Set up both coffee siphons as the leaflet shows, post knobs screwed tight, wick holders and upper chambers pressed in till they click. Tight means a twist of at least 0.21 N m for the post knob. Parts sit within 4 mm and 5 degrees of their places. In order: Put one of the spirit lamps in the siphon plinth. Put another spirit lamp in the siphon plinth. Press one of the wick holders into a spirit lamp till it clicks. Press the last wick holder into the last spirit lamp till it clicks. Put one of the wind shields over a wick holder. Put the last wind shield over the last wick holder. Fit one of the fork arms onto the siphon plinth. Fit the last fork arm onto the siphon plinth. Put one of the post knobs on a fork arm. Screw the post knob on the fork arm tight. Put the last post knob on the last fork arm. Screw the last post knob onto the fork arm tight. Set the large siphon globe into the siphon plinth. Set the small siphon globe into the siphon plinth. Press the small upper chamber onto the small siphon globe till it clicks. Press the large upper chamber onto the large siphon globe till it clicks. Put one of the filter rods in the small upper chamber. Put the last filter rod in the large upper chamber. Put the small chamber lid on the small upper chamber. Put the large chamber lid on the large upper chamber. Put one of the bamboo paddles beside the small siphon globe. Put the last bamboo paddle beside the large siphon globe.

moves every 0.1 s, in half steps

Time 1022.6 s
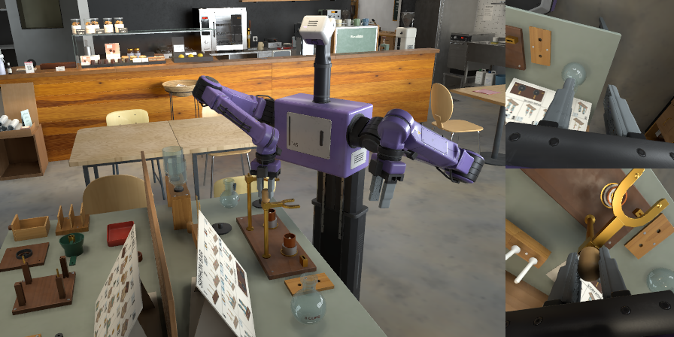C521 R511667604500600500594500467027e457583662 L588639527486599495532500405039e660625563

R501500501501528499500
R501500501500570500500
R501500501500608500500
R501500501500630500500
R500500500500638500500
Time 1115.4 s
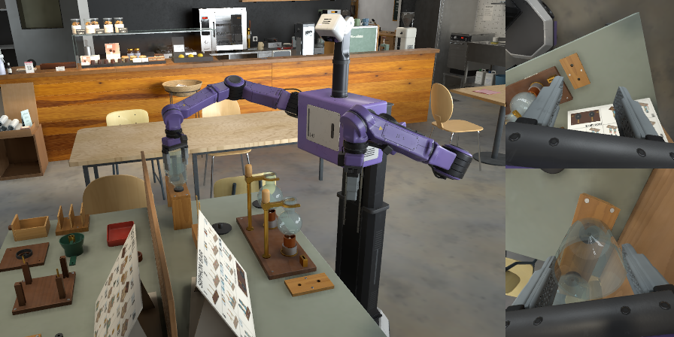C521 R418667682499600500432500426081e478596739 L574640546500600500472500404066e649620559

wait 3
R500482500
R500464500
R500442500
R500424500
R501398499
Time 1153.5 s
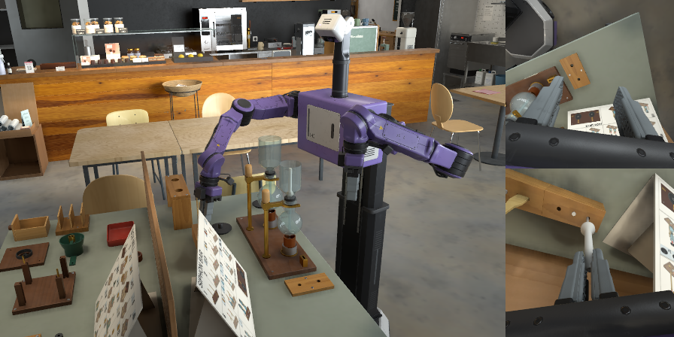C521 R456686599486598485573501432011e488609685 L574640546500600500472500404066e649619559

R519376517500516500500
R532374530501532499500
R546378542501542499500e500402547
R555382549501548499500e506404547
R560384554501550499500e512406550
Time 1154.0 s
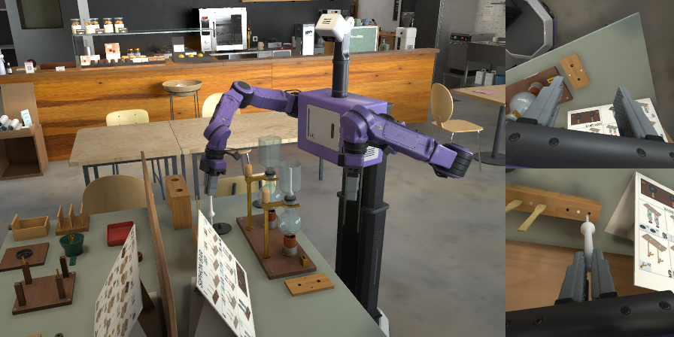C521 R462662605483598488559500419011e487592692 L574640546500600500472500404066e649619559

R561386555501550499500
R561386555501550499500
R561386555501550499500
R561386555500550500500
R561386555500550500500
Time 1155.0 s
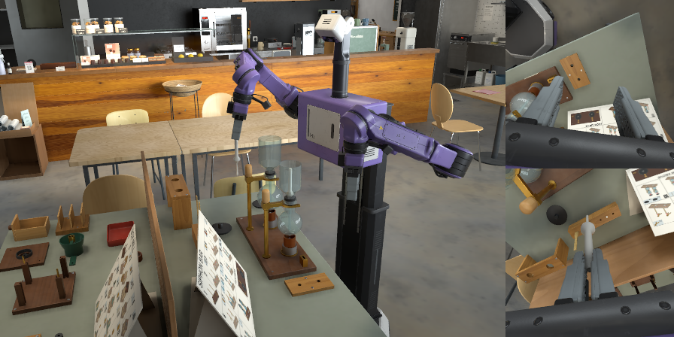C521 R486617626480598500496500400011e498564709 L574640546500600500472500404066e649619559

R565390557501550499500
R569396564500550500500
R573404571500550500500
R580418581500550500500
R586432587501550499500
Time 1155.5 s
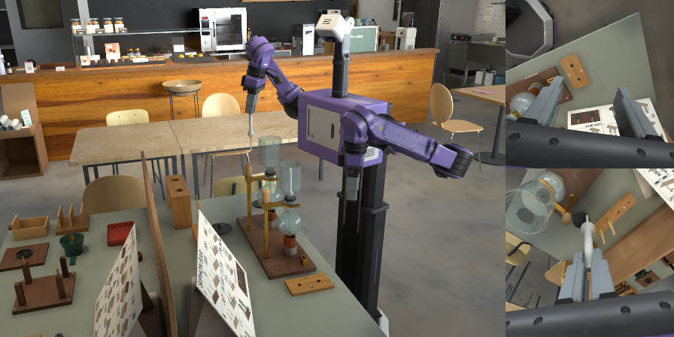C521 R499598638481598506464499407011e507554718 L574640546500600500472500404066e649619559

R591450596501550499500
R592466597501550499500e518486568
R584482591501546499500e508496564
R570492580501540499500e494506552
R547496555e494506534
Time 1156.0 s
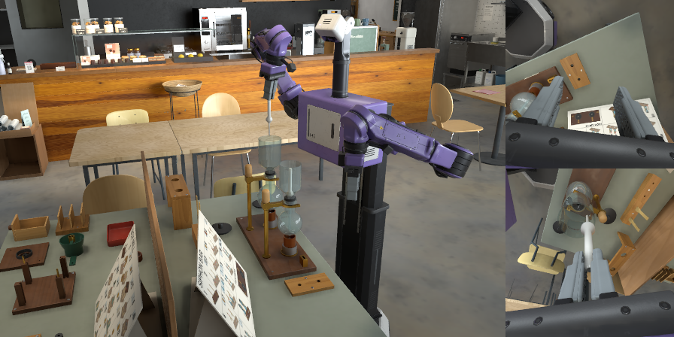C521 R516591656484598512437499423011e511552731 L574640546500600500472500404066e649619559

R526498530501516499500
hold
R503500503
hold
hold
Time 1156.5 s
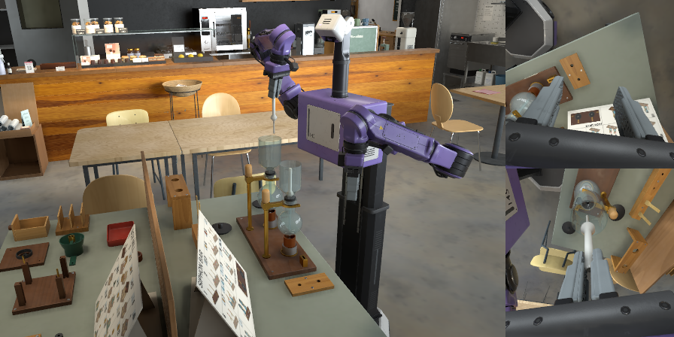C521 R519591659486598513431500427011e510552733 L574640546500600500472500404066e649619559

R484522512
R473546523501500501500
R471574525
R480592516
R491604508
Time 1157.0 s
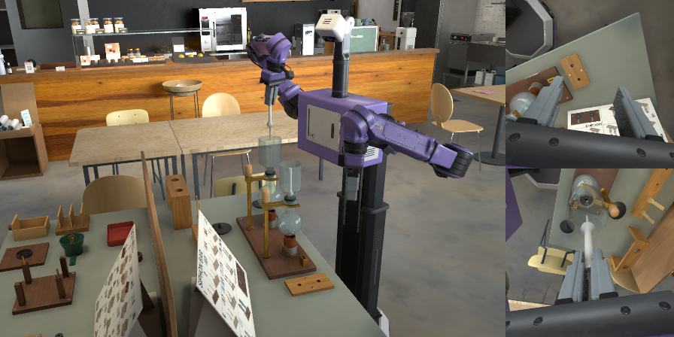C521 R515600663485598514431500427011e505556736 L574640546500600500472500404066e649619559

R499610501
R501610499
R503612500
R501612501
R501610501
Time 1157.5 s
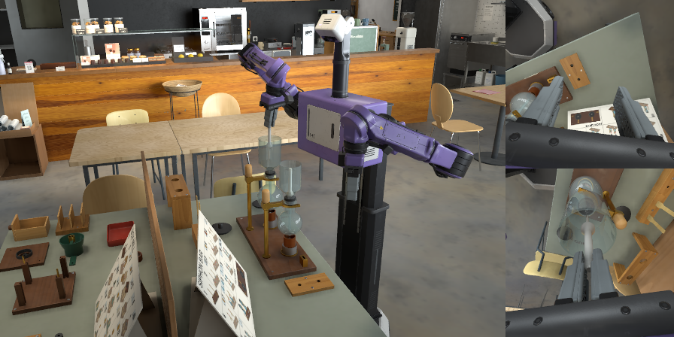C521 R515622663485598514431500427011e497562734 L574640546500600500472500404066e649619559

R500602500
R500592500
R501574501
R501558501
R501546501
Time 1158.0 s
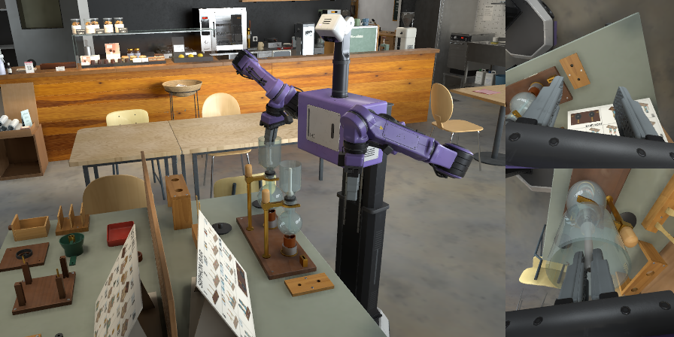C521 R515639663485598514431500427011e491568731 L574640546500600500472500404066e649619559

R500536500
R500524500
R500512500
hold
hold
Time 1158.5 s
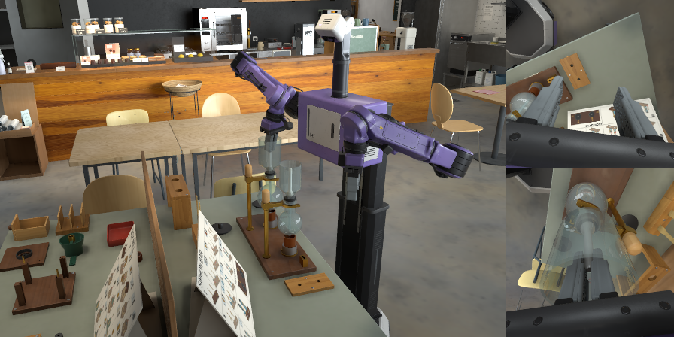C521 R515644663485598514431500427011e490570729 L574640546500600500472500404066e649619559

hold
R499502501500500500516
hold
hold
hold
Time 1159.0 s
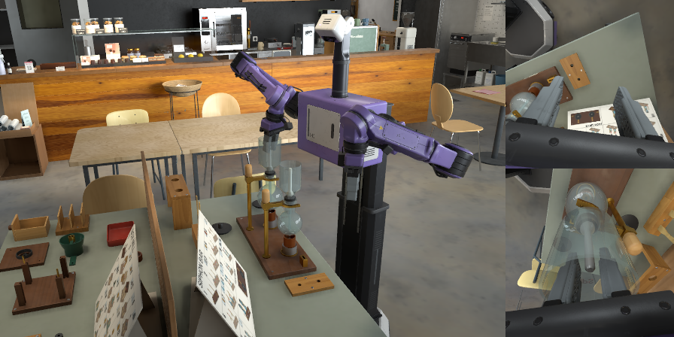C521 R515644663485598514431500427027e490570729 L574640546500600500472500404066e649619559

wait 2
R500476500
R500452500
R500420500
R501400501
R501386501
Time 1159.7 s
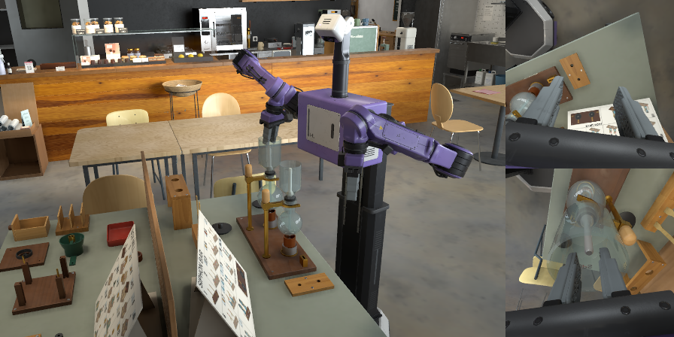C521 R515634663485598514431500427027e492567732 L574640546500600500472500404066e649619559

R501388501
R501416501
hold
R500482500
hold
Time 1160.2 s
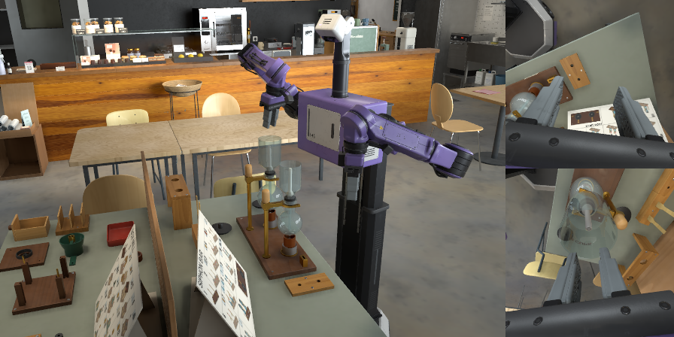C521 R515620663485598514431500427027e497562735 L574640546500600500472500404066e649619559

hold
hold
B500500499
B500500490
B500500473
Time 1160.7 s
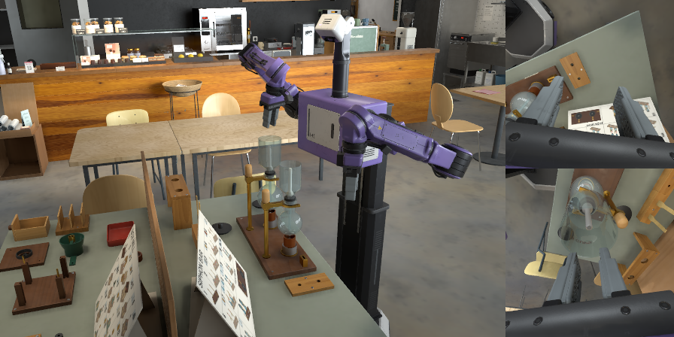C521 R515619664485598514430500428027e498562736 L572640546500600500471500404066e648619559

B500500454
L494498503 B500500442
R497500506 B500500437
B500500440
B500500450
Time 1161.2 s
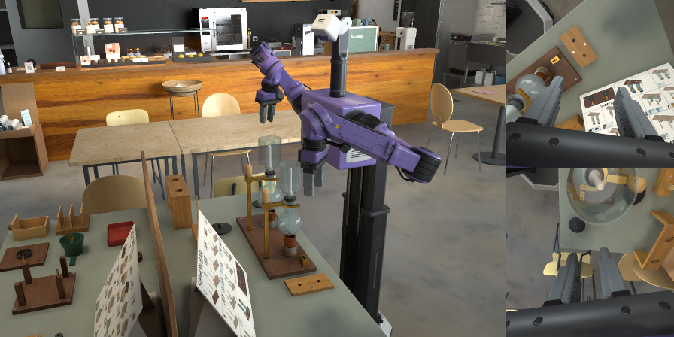C521 R512619681489598517417500444027e510562754 L543640555500600500452500412066e623619550

B500500467
hold
R502500496 L504502496
hold
hold
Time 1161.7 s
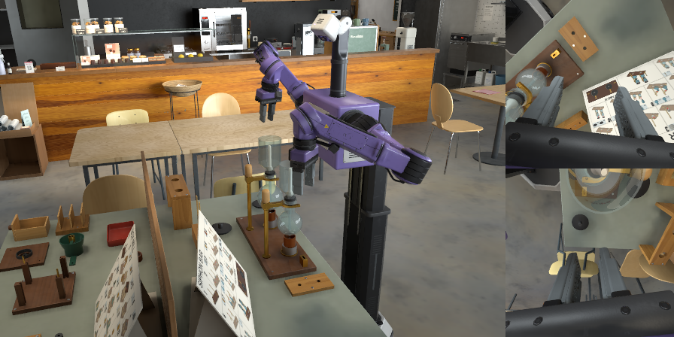C521 R513619684489598518415500447027e514562758 L539640556500600500448500414066e615619549

hold
L500498503
hold
hold
hold
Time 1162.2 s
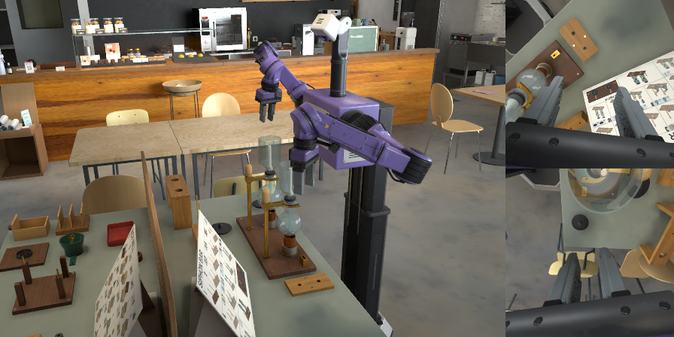C521 R513619684489598517415500447027e514562758 L539640556500600500448500414066e615619549

R487526521497496497500
R471552545493490496500
R456580570490484493500
R448594582487482493503
R446602588489480491500
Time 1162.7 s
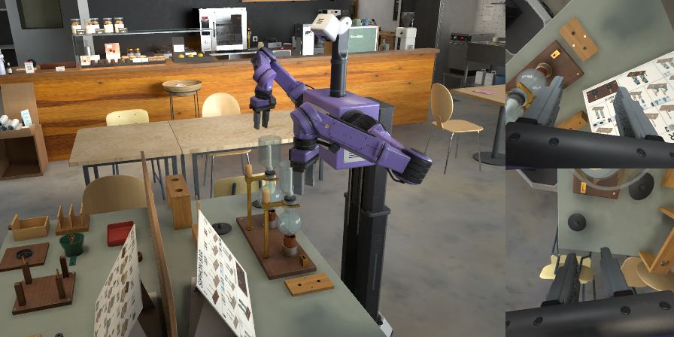C521 R506631694492599511419500441030e512570769 L539640556500600500448500414066e615619549

R447604589489480491500
R447606589489478491500
R448606588488478490500
R450612586488478490500
R456616584489480488503
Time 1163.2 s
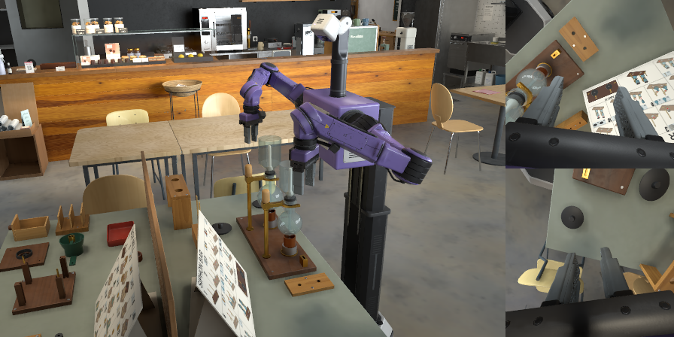C521 R495652711498600502429500430030e516589789 L539640556500600500448500414066e615619549

R470624576490480490500
R484632565490480490500
R502640548490478490500
R519644534490478490500
R535644522492478488500
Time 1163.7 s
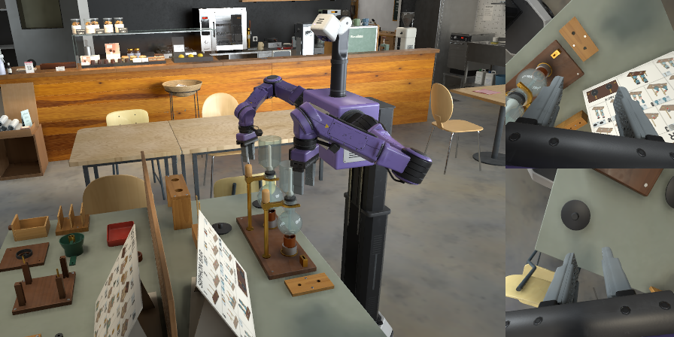C521 R494679722506600495439500421033e523606799 L539640556500600500448500414066e615619549

R546644511492480488500
R554642504492480488500
R557638499492480488503
R551624498493482490500
R545604498493486490500
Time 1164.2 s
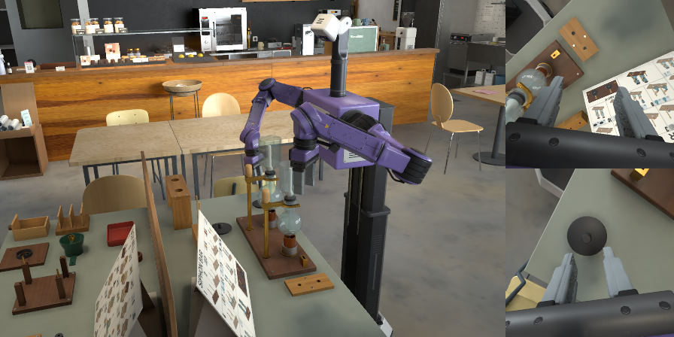C521 R504706722515599492451501413036e519610797 L539640556500600500448500414066e615619549

R530568499494490494500
hold
R506514500
hold
hold
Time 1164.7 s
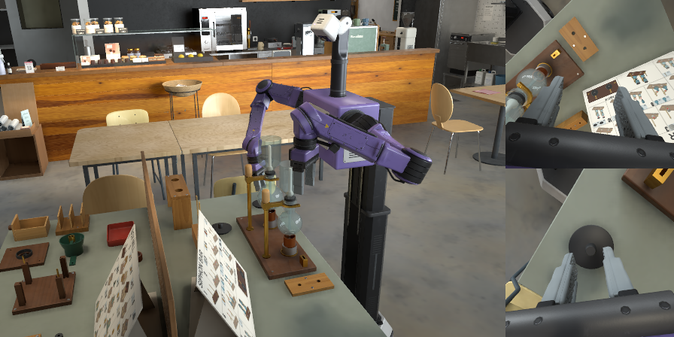C521 R507712722517598491453500411036e516611794 L539640556500600500448500414066e615619549

hold
R497524500
R499548501
R500570500e463522469
R500574500
R500568500
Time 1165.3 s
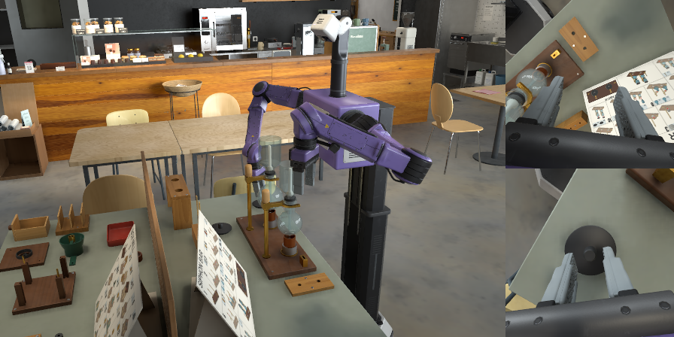C521 R506721722518598491453500411036e511613790 L539640556500600500448500414066e615619549

R500556500500500500500
R500536500
hold
hold
hold
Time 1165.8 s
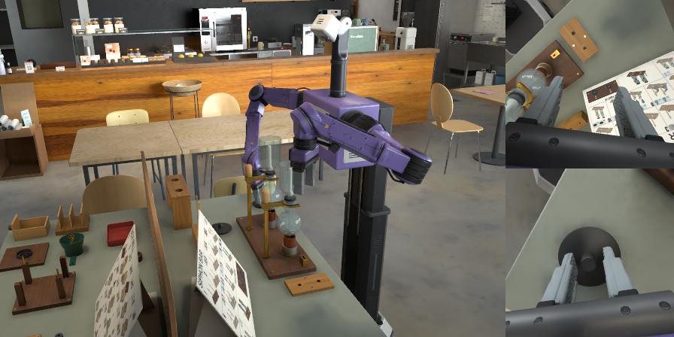C521 R506728722518598491453500411036e507616787 L539640556500600500448500414066e615619549

hold
R501500501500500500464
hold
hold
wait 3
R500482500
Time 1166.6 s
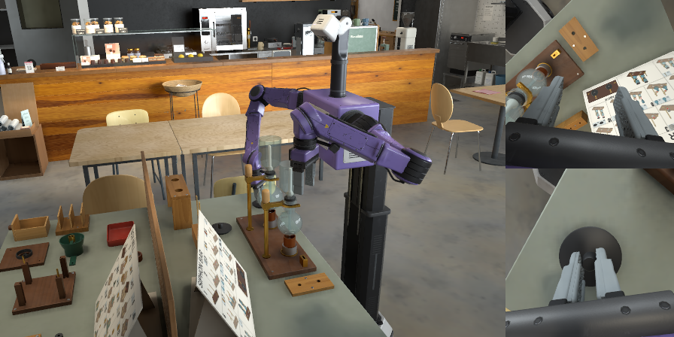C521 R506728722518598491453500411019e507616787 L539640556500600500448500414066e615619549

R497460497
R495430486500502500500
R489408471500506500500
R481390454500508500500
R476380440501510499500
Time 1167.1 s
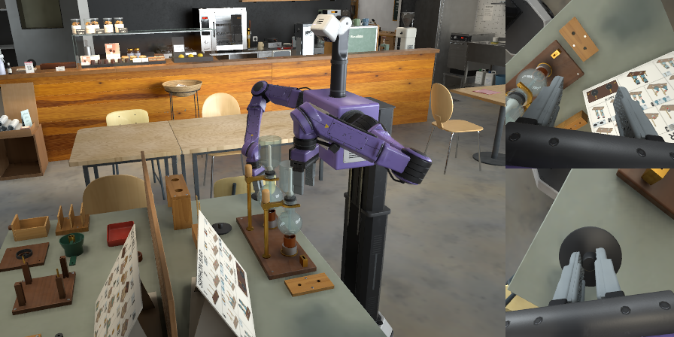C521 R505715719517598490451500413019e510611790 L539640556500600500448500414066e615619549

R473374431501510499500
R473372429501510499500
R472372427500510500500e482456476
R472370427500510500500
R472370427499512499500
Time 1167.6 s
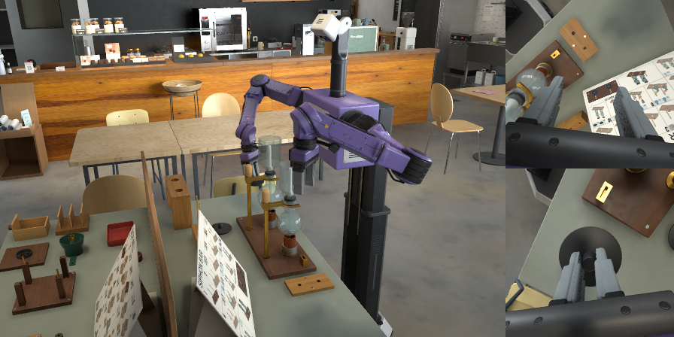C521 R499691706516598490445500416019e508602786 L539640556500600500448500414066e615619549

R472370427499512499500
R472370427499512499500
R471370426500510500500
R474370426500510500500
R474370426500510500500
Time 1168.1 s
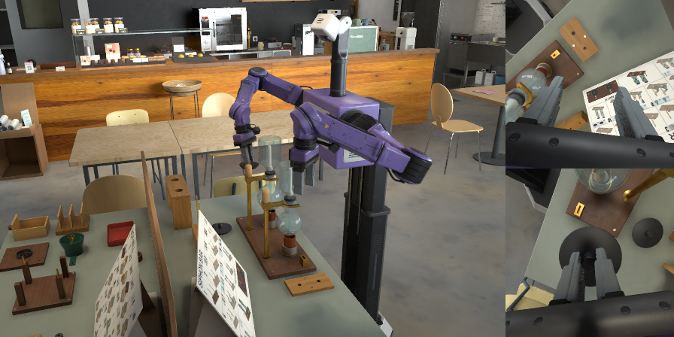C521 R494666692516598489439500421019e504592777 L539640556500600500448500414066e615619549

R474370426499512499500
R472370427499512499500
R472372427499512499500
R472372427499510501500
R472372427499510501500
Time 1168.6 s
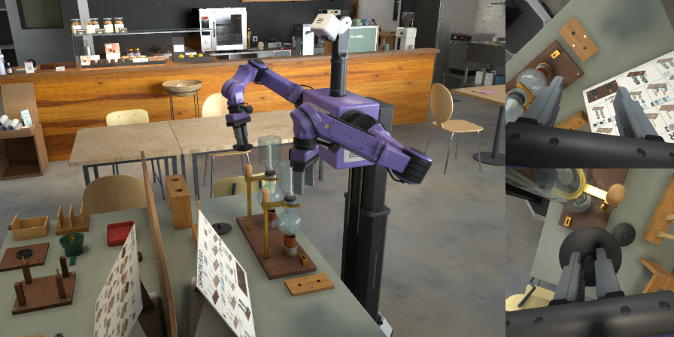C521 R488640678515598487433501426019e502581765 L539640556500600500448500414066e615619549

R474372426499510501500
R476372423500512500500
R484378419500512500500
R501392408500512500500
R522412396499510501500
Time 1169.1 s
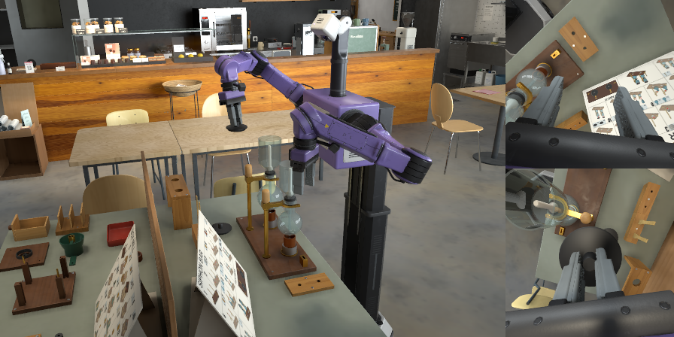C521 R484616662514598486428501431019e503570749 L539640556500600500448500414066e615619549

R551448388499510501500
R574482386499510501500
R590514392500512500500
R599534398499512499500
R603546402497512500500
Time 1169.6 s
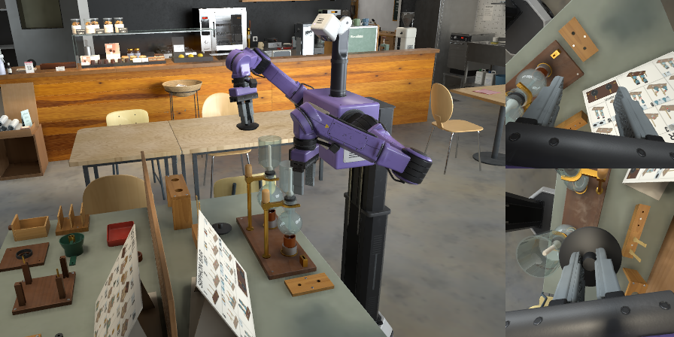C521 R497611641512598486423501437019e505567731 L539640556500600500448500414066e615619549

R606550405497510500500
R606552405497510500500
R606552405499510501500e523508414
R606552405500512500500e529510409
R603552408500512500500e535512409
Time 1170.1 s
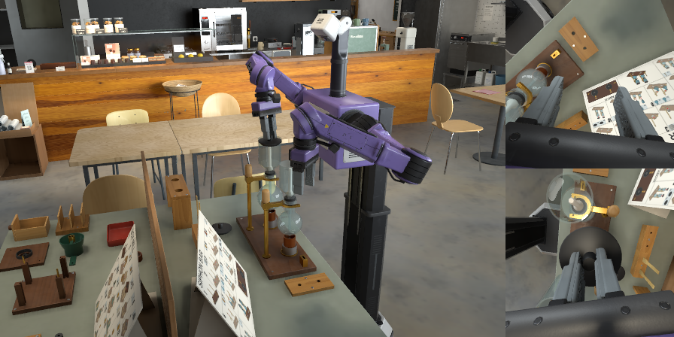C521 R517621622511598485418500442019e508568714 L539640556500600500448500414066e615619549

R593546417499510499500e533514419
R578540431497508500500
R551526455
hold
hold
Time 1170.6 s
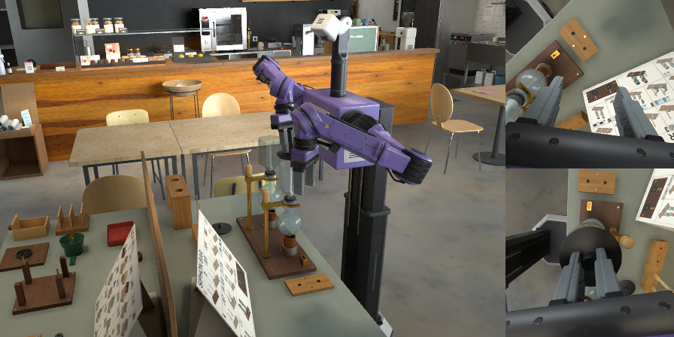C521 R532628609510598484416500446019e514571702 L539640556500600500448500414066e615619549

R503502500
hold
hold
R501514501
R503528503
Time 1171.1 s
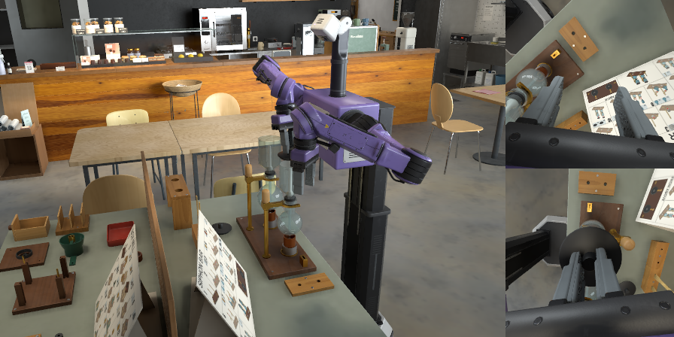C521 R532628609510598483415500447019e514571701 L539640556500600500448500414066e615619549

R503536503
R501536501
R501532501
R501528501
R501518501
